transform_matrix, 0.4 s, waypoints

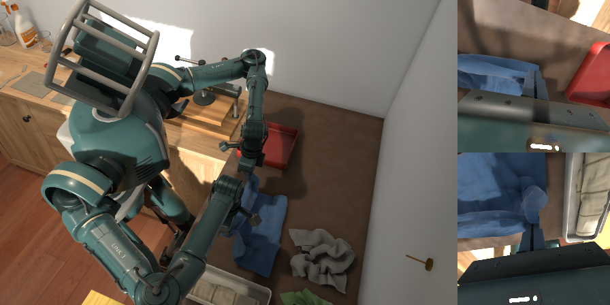R 363 -68 111, -4 0 -100, 1 -100 0, 3. L 364 148 110, -3 1 -100, 0 100 1, 2. Base. Camera 529 -540 1017, -21 63 -75, 95 33 1
right matrix: 0.999 0.011 -0.039 0.363 0.011 -1.000 -0.001 -0.068 -0.039 0.001 -0.999 0.111; gripper: 0.003
left matrix: -1.000 0.003 -0.030 0.364 0.003 1.000 0.007 0.148 0.030 0.007 -1.000 0.110; gripper: 0.002
base: 0.000 0.000 0.000

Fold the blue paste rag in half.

right matrix: 0.991 0.011 -0.131 0.397 0.011 -1.000 -0.005 -0.071 -0.131 0.003 -0.991 0.105; gripper: 0.001
left matrix: -0.993 0.004 -0.120 0.397 0.003 1.000 0.010 0.144 0.120 0.009 -0.993 0.104; gripper: 0.003
